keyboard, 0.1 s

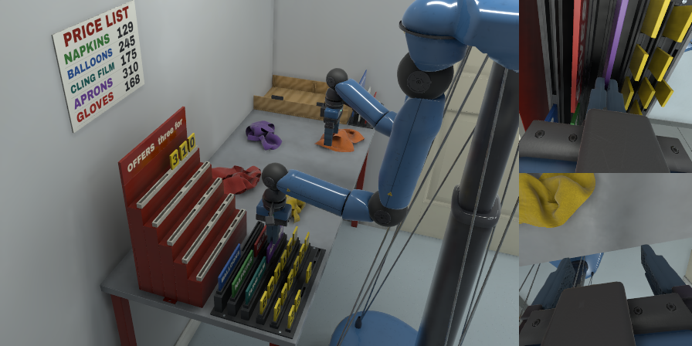R 273 885 1633, 0 100 0, 34 0 94, 94. L 50 988 1174, 0 100 0, 94 0 -34, 5. Base. Camera 1097, 1 54 84, 100 -1 0

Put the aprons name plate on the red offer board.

L> a4 r18 x5
